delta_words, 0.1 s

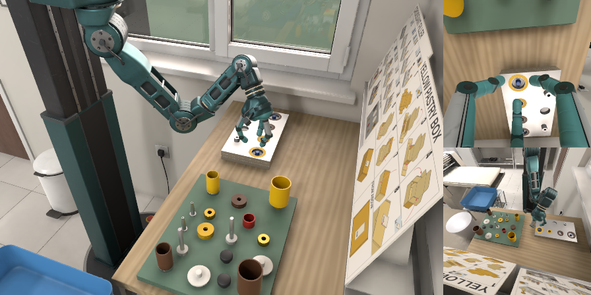R 108 678 923, 1 100 0, -57 0 82, 50, tips 0 -34 152, 29 17 153, -29 17 153. Base. Camera 810, 0 61 79, 100 1 0

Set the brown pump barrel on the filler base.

R left 18 up 15 near 49 cw 2 tipleft 1 open 1t500500500i501500500m499500500 B500500500
